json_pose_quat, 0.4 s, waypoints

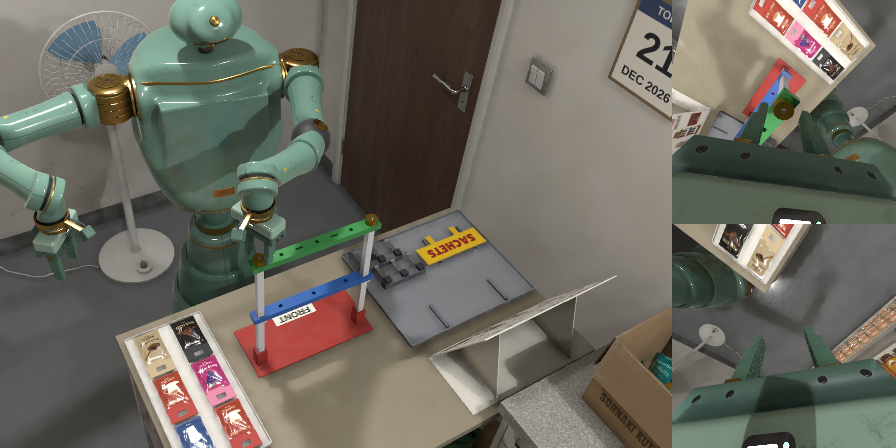R 399 -411 352, 1 0 -100, 87 -49 0, 55. L 546 -14 414, 0 0 -100, -83 -55 0, 44. Base. Camera 1556 -291 1543, -65 29 -70, 35 94 7
{"right": {"position": [0.399, -0.411, 0.352], "rotation": [0.001, 0.864, 0.503, 0.003], "gripper": 0.055}, "left": {"position": [0.546, -0.014, 0.414], "rotation": [0.001, -0.881, 0.473, 0.003], "gripper": 0.044}, "base": [0.000, 0.000, 0.000]}

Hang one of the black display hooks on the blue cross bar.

{"right": {"position": [0.399, -0.411, 0.351], "rotation": [-0.002, 0.864, 0.503, 0.003]}, "left": {"position": [0.489, -0.025, 0.444], "rotation": [-0.002, -0.911, 0.412, -0.005], "gripper": 0.036}}
